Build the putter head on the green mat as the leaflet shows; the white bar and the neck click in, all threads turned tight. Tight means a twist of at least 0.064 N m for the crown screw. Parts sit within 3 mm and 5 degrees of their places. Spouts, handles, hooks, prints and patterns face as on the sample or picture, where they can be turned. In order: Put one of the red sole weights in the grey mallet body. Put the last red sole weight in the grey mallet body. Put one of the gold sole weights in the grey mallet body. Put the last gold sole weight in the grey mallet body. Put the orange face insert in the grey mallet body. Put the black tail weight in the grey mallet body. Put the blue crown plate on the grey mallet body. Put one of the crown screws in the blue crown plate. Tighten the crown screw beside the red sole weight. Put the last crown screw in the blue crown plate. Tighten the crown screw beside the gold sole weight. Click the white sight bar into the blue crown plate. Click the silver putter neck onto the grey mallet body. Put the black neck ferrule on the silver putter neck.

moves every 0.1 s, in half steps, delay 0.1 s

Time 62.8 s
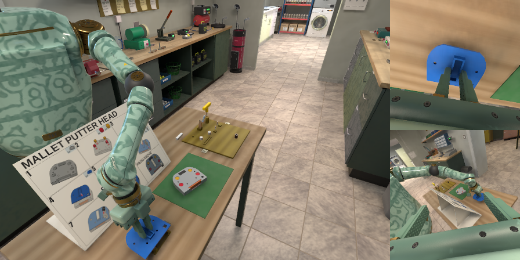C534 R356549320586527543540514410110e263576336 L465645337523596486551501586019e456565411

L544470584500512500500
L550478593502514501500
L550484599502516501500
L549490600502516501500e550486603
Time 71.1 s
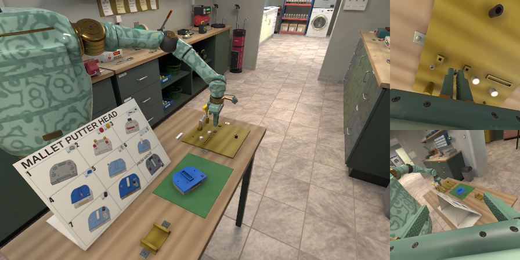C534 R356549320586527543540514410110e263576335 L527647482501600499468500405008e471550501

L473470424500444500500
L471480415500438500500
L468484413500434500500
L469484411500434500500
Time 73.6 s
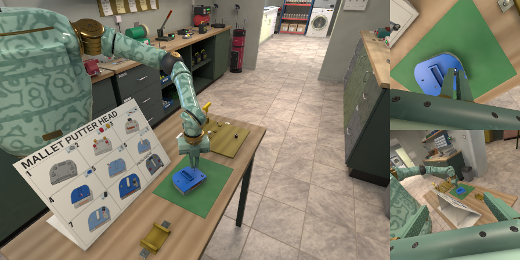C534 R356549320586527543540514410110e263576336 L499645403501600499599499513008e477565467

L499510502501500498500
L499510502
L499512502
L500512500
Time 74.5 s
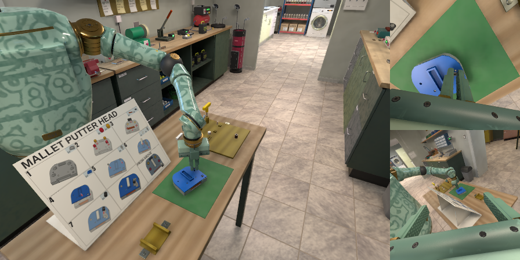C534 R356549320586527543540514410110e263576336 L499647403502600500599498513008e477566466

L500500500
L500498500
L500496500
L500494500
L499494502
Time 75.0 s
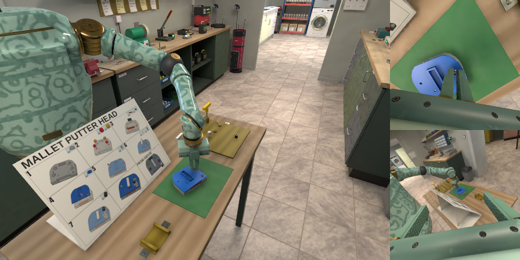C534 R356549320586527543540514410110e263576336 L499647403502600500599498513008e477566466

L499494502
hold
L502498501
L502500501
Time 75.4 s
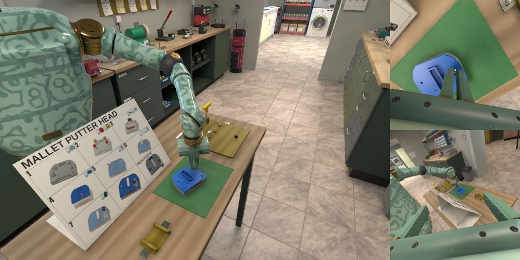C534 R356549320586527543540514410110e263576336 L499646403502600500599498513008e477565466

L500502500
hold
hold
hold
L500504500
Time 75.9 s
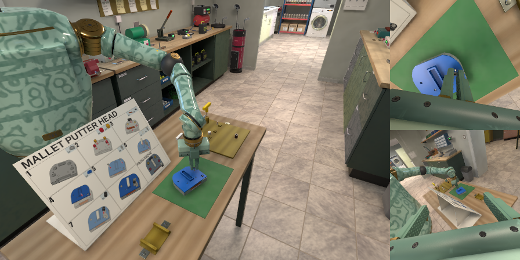C534 R356549320586527543540514410110e263576336 L499647403502600500599498513008e477566466

L500506500
L499508502
L499506502
L499508502
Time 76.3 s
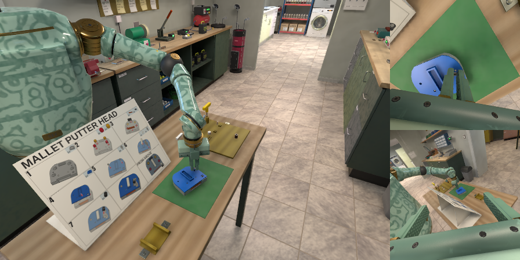C534 R356549320586527543540514410110e263576336 L499647403502600500599498513008e477566466

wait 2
L499506502
L499504502502498501500
L500502500
L500500500
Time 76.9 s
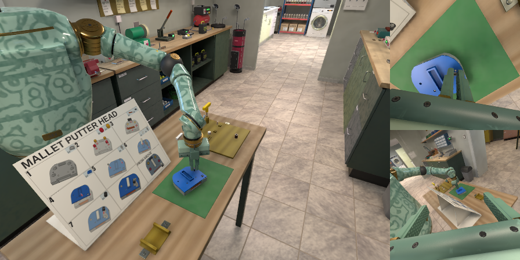C534 R356549320586527543540514410110e263576336 L499647403502600500599498513008e477566466

L499496502
L499494502502500501500
L500494500
L500494500
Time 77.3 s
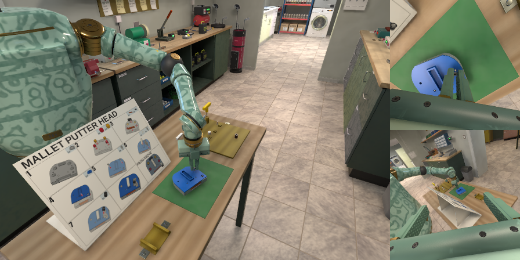C534 R356549320586527543540514410110e263576336 L499647403501600501599499514008e477566466

hold
hold
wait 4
L498500499
L497500500
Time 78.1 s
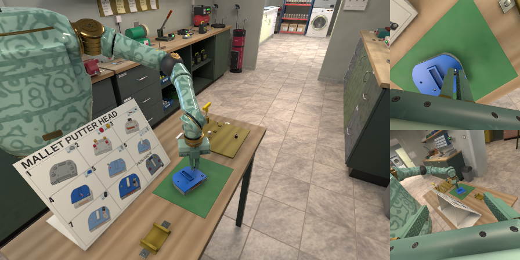C534 R356549320586527543540514410110e263576336 L499646403501600502599499514008e477565466

hold
L500500503
hold
L500502500
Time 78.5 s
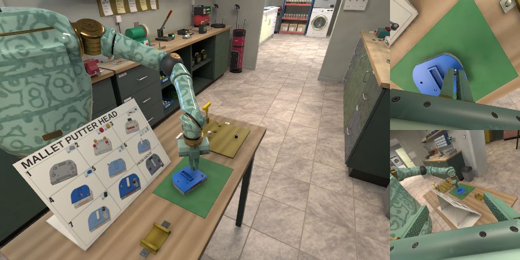C534 R356549320586527543540514410110e263576336 L499646403501600502599499514008e477565466

L500502500
hold
hold
hold
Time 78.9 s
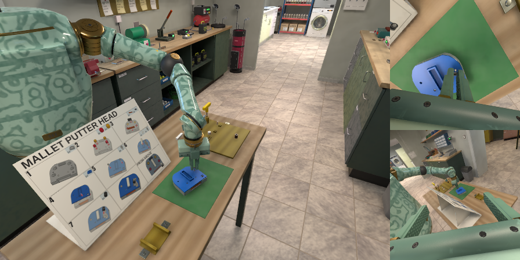C534 R356549320586527543540514410110e263576336 L499647403501600501599499514008e477566465

hold
L500502500
L500506500
L499508502
L499506502
L499508502
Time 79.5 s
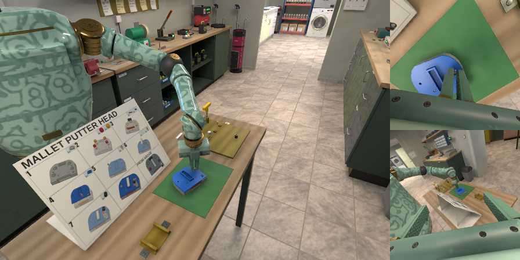C534 R356549320586527543540514410110e263576336 L499647403501600501599499514008e477566465

hold
hold
L499500502
L499494502
L500488500
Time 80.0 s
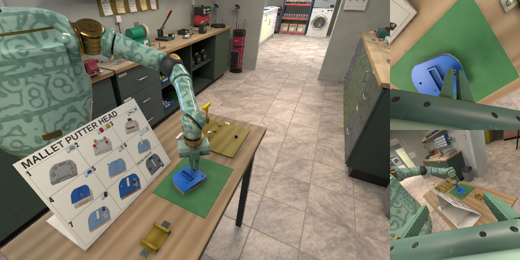C534 R356549320586527543540514410110e263576336 L499647403501600501599499514008e477566465

L500484500
L500488500
hold
hold
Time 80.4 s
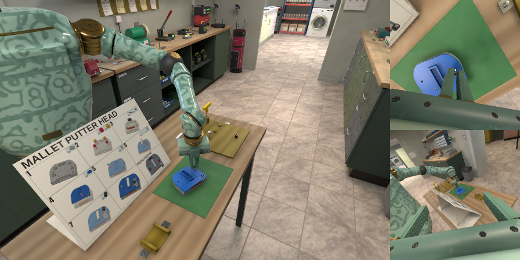C534 R356549320586527543540514410110e263576336 L499645403501600501599499514008e477565466

hold
L499502502
L499504502
L499506502
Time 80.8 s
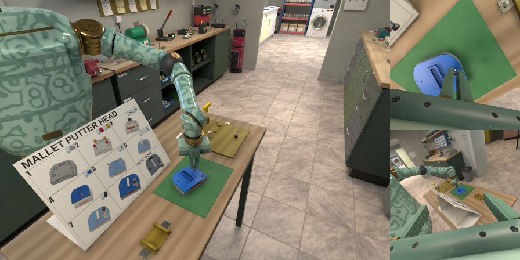C534 R356549320586527543540514410110e263576336 L499645403501600502599499514008e477565466

L500506500
L500504500
L500500500500500497500
hold
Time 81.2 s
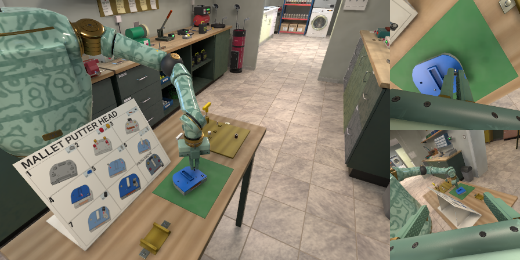C534 R356549320586527543540514410110e263576336 L499647403501600502599499514008e477566466

L500500503500500500500
hold
hold
L500502500
L500506500
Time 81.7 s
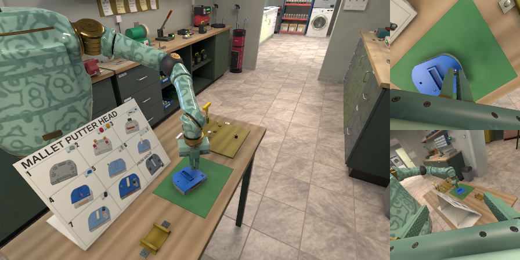C534 R356549320586527543540514410110e263576336 L500647403502600501599498514008e477566466

L499508502
L500506500
L499506502
hold
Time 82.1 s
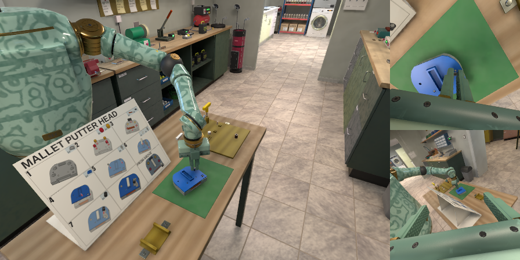C534 R356549320586527543540514410110e263576336 L500647403502600501599498514008e477566466

hold
L500504500
L500502500
L500500500
L499498502
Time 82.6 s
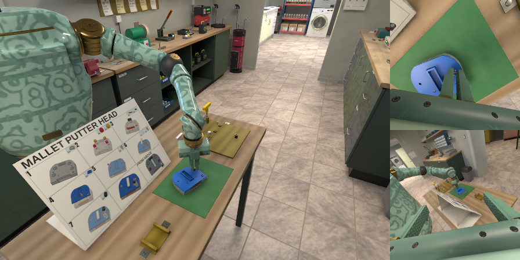C534 R356549320586527543540514410110e263576336 L500647403502600502599498514008e477566465

L499496502502502501500
L500494500
L498492499
hold
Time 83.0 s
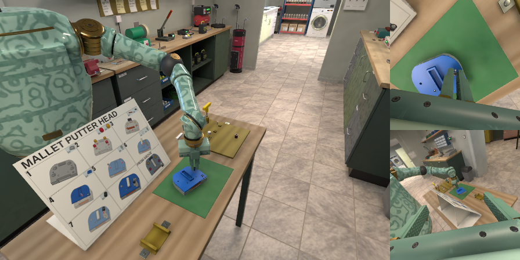C534 R356549320586527543540514410110e263576336 L500647403501600502599499513008e477566465

L500496500
L502498501
L500498500
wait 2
L499500502
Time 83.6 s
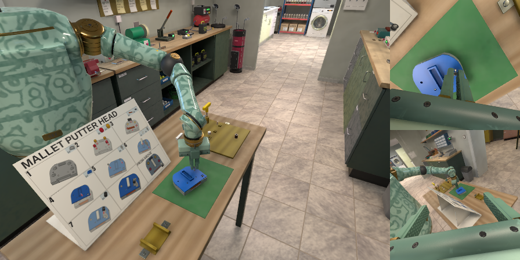C534 R356549320586527543540514410110e263576336 L499646403501600502599499513008e477565465

hold
L500500503
hold
L502500501
L500500500
L498502499
hold
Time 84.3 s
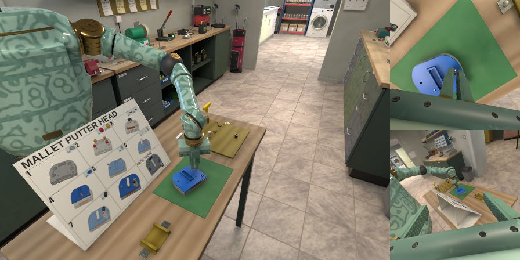C534 R356549320586527543540514410110e263576336 L500646403501600502599499513008e477565465

hold
hold
L499502502
L499506502
L500508500
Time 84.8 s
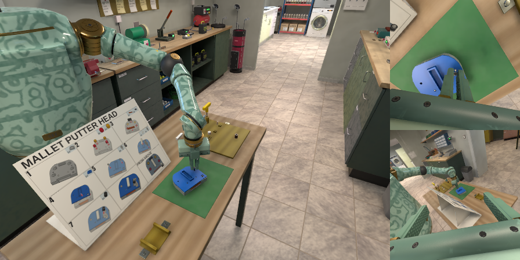C534 R356549320586527543540514410110e263576336 L499647403501600502599499513008e477566465

L500508500
hold
hold
hold
L500500500
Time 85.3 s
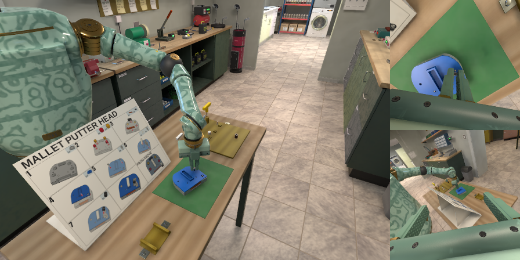C534 R356549320586527543540514410110e263576336 L499647403501600502599499513008e477566465

L500492500
L500486500
L499484502
L499488502
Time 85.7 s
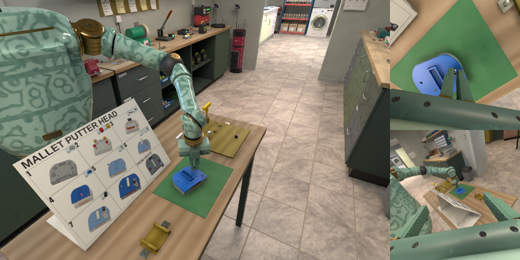C534 R356549320586527543540514410110e263576336 L499646403501600502599499513008e477566465

hold
hold
hold
L500502500501500498500
L500504500
